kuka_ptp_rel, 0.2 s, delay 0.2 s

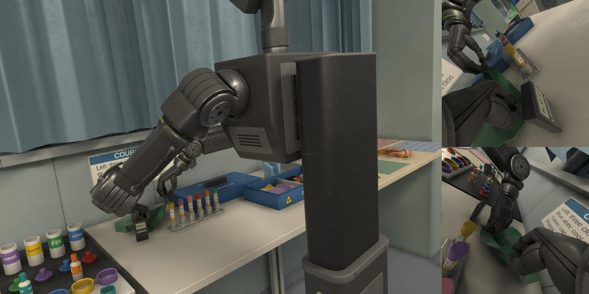R joints 61 18 -81 76 64 -40 -1, 563 56 90, 5 8 -100, 52 85 9, 0, tips 14 39 101, 18 51 105, 3 51 105, -11 46 102, -23 47 92. L joints 40 31 -45 62 87 -68 -78, 539 183 15, 1 -5 -100, -10 99 -5, 0, tips 14 -37 101, 17 -49 105, 3 -49 104, -10 -45 102, -23 -47 92. Torso joints 792. Base. Camera -464 632 473, 76 -63 -19, -65 -75 -10

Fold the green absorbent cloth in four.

R: PTP_REL {A1 0.00, A2 -0.02, A3 0.00, A4 -0.09, A5 0.08, A6 0.02, A7 -0.09}
L: PTP_REL {A1 0.16, A2 0.87, A3 0.96, A4 1.16, A5 0.05, A6 0.50, A7 2.72}
L: SET_thumb({thumb_x -0.1, thumb_y -1.3, thumb_z -0.6})
L: SET_middle({middle_x 0.6, middle_y 1.0, middle_z -0.2})
L: SET_little({little_x -0.1, little_y 1.0, little_z 0.0})
